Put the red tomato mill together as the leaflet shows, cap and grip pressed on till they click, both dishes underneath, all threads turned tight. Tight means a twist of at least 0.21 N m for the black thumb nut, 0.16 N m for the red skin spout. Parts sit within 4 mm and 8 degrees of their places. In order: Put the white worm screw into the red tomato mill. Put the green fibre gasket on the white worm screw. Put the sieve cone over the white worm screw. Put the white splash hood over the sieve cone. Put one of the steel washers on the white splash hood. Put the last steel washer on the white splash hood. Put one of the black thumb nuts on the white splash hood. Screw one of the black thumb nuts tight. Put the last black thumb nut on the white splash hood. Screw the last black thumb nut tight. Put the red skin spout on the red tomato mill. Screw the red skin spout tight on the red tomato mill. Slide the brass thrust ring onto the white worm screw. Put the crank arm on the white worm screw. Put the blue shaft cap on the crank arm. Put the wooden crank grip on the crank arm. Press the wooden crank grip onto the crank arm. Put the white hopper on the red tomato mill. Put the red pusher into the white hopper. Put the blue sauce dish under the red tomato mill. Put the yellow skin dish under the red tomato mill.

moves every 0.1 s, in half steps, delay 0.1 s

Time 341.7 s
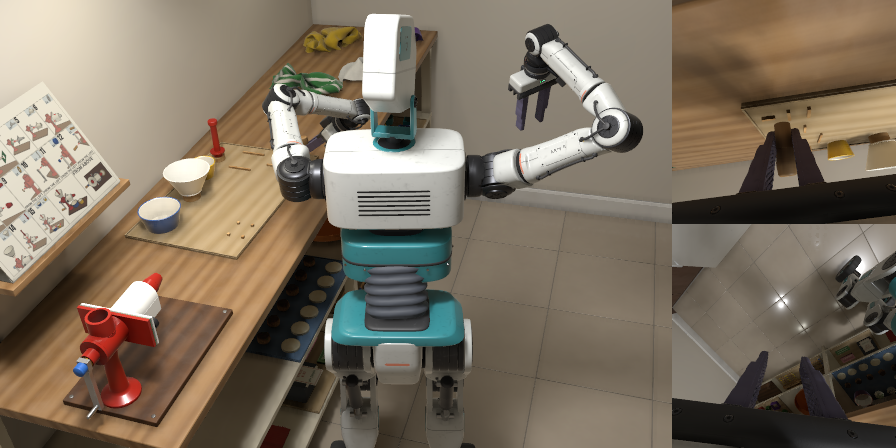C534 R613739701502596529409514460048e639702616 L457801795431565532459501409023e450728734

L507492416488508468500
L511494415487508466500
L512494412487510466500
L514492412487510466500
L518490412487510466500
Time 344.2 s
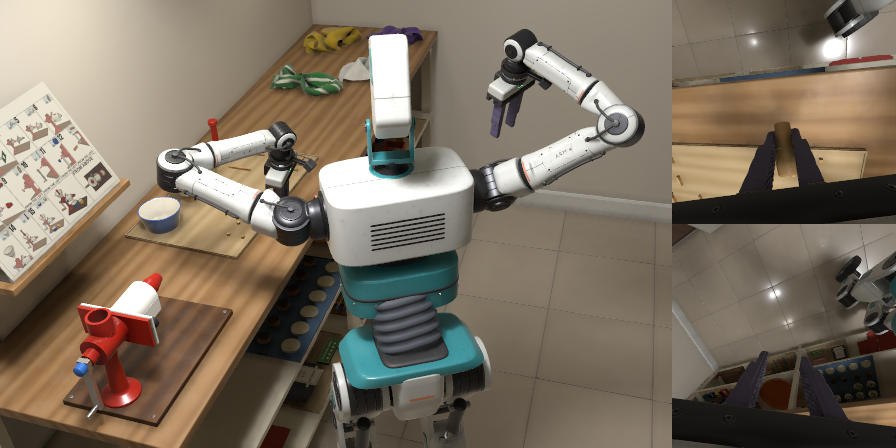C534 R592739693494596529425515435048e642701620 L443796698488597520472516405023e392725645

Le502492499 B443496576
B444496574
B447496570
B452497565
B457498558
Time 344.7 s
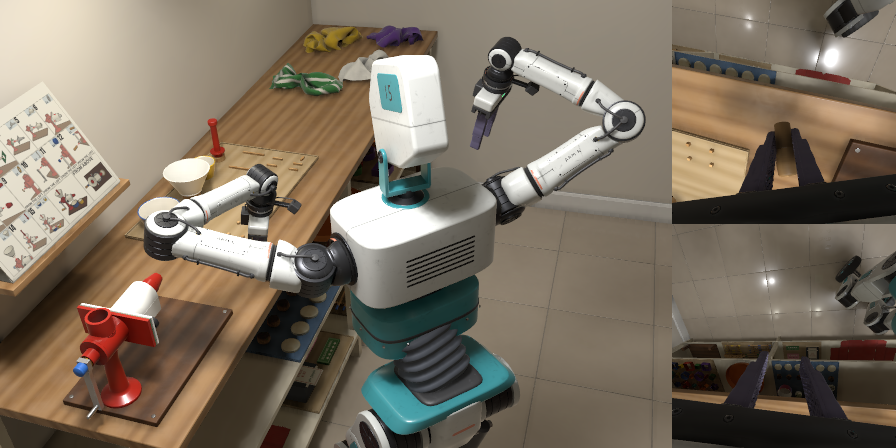C534 R577739680486596526447515417048e645701624 L431796643482597516500517401023e398724577

R501500502 B463498549
L501500502 B471499539
L501500504 B479499528
R499502503 L499500504 B488500517
R501502502 L501500504 B496500507
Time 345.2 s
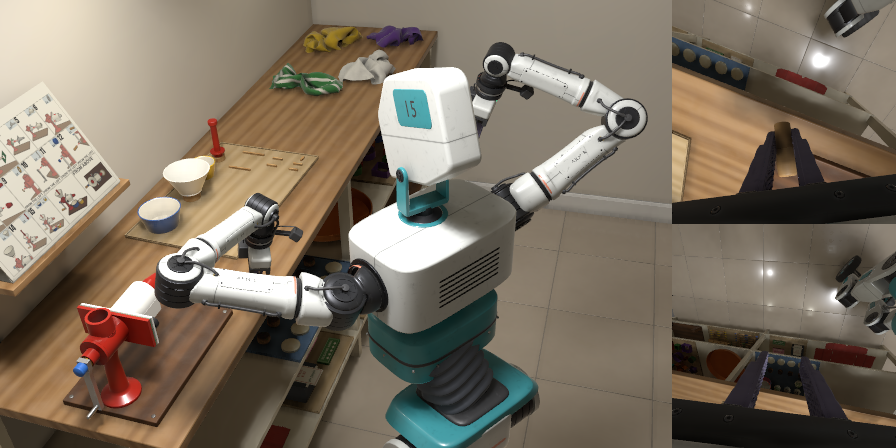C534 R570739672482596523460515409048e646701627 L432796613480597514515517403023e411724538

B502500506
R501500502 B505500513
B508500523
R497500499 L497500499 B510501532
B512501541
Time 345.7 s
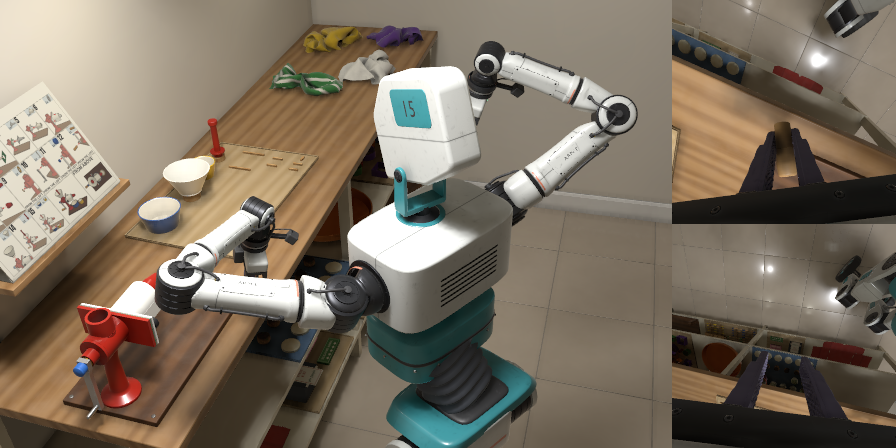C534 R563739675480596522465515407048e642702633 L428795609479597512520516404023e412724533

R498500501 L497502499 B515501549
B517501555
R498500501 B519501561
B521501567
B522501572
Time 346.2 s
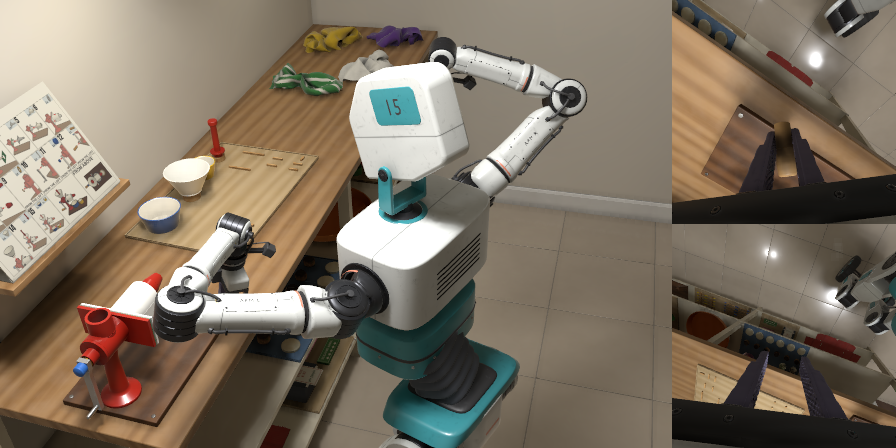C534 R533739683476596518485515402048e621701657 L415796591477597508540516410023e415724514

R498500501 L499500498 B523502575
B525502578
L500500500500498500500 B526502580
L500500500 B525502580
B525502580
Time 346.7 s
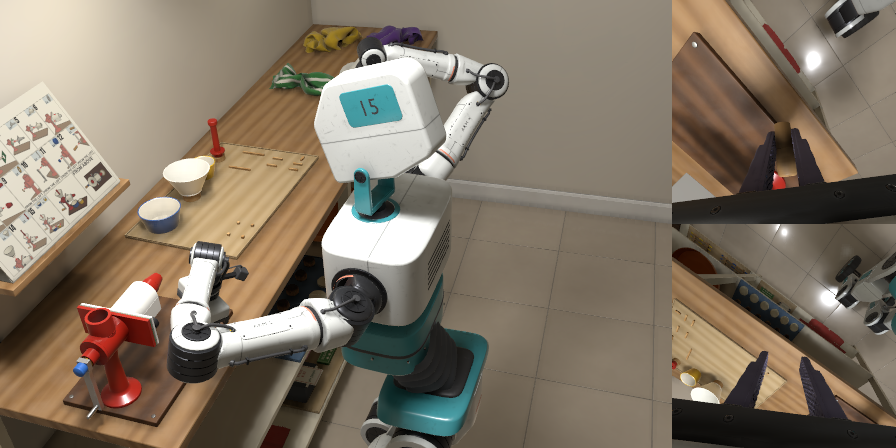C534 R489739685473596510514514402048e582701685 L404796562476597501565517426023e426724489

B525502579
B524501577
B523501573
B521501569
B520502564
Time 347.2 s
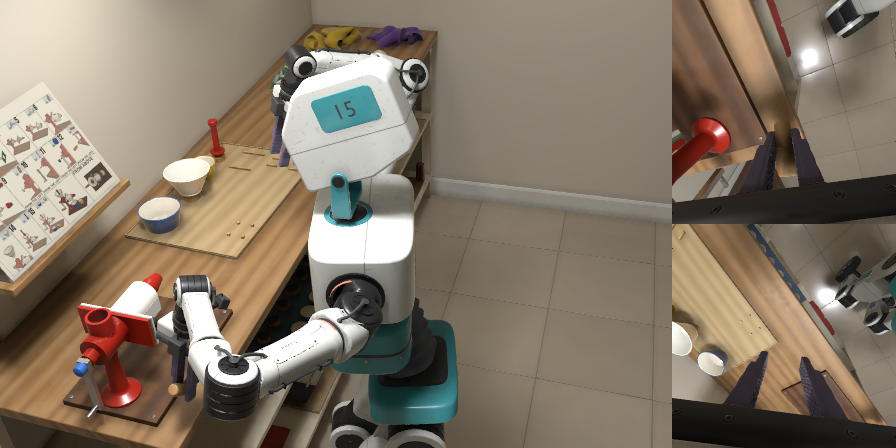C534 R447739674471596502542514410048e535701701 L401796531477597494584517448023e444724467

L500500500 B518501558
B516501551
B514501544
R503500501 L501498502 B511500536
B509500528
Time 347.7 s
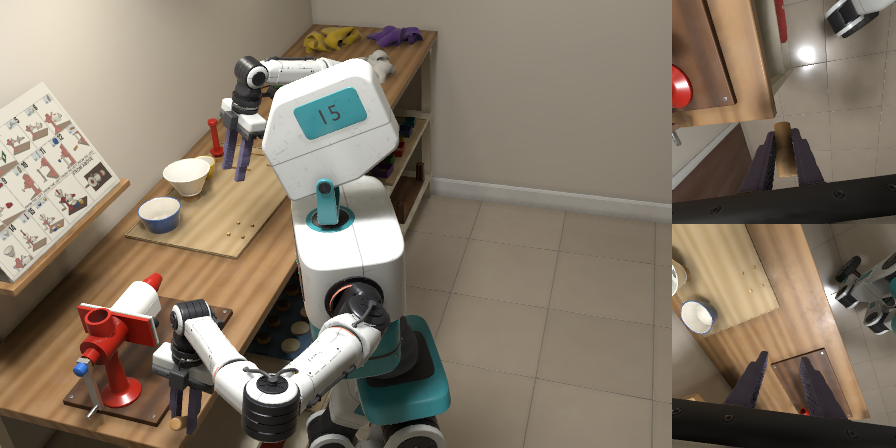C534 R421739659471596496559514421048e500701703 L405796510479597489593517466023e460724455

B506500519
L498500501 B503500510
R503500501 L498500501500502500500
L501500502
hold
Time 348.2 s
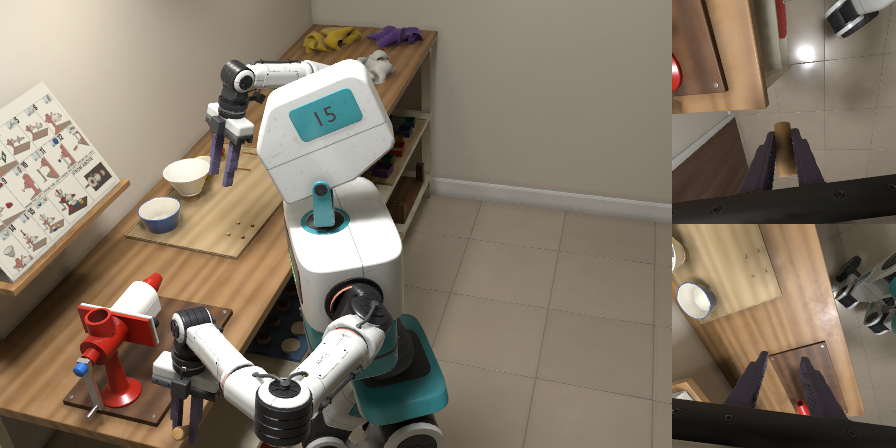C534 R416739655471596494563514424048e490702703 L406796505479597488594516470023e465724453

hold
hold
L479502500506502500500
L457504503513504500500
L435508506523508499500
L419510509530512501500
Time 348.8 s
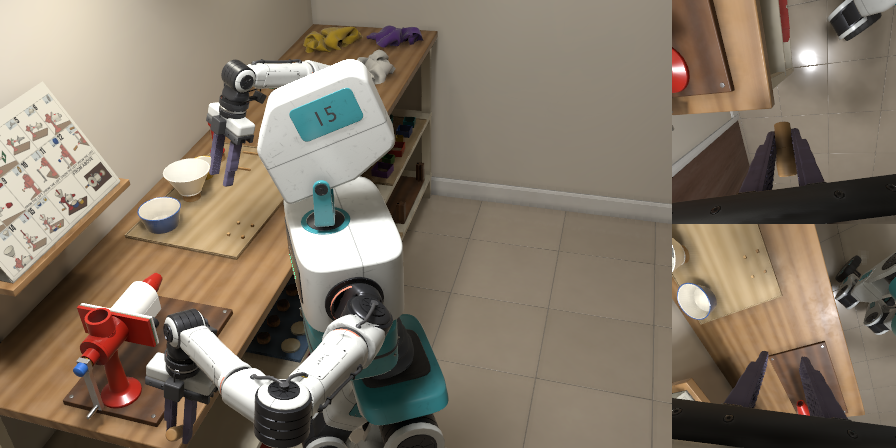C534 R416739655471596494563515424048e490702703 L402796505479598493593518469023e464725453

L406510509534514500500
L401510511534514500500
L399512511534512502500
L399512511535512504500
L402512510535512504500
